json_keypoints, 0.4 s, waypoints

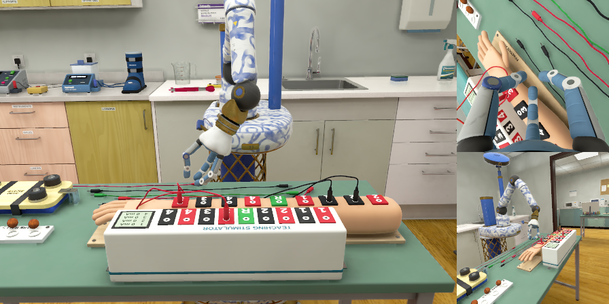R 497 -124 918, 9 -54 -84, -14 82 -55, 24, tips 0 -20 147, 17 10 147, -17 10 147. Base. Camera 1356 -24 1297, -94 -1 -34, -1 100 -2
{"arm": {"points": [486.1, -58.9, 1018.2, 500.5, -142.0, 930.0, 494.4, -105.6, 905.8], "thumb": [0.0, -20.2, 147.0], "index": [17.3, 9.9, 146.9], "middle": [-17.3, 9.9, 146.8]}, "base": [0.0, 0.0, 0.000]}

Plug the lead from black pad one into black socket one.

{"arm": {"points": [454.9, -142.3, 929.3, 498.9, -233.6, 861.5, 485.5, -206.1, 829.9], "thumb": [0.0, -19.7, 146.5], "index": [17.9, 10.5, 147.0], "middle": [-17.0, 9.8, 146.7]}}
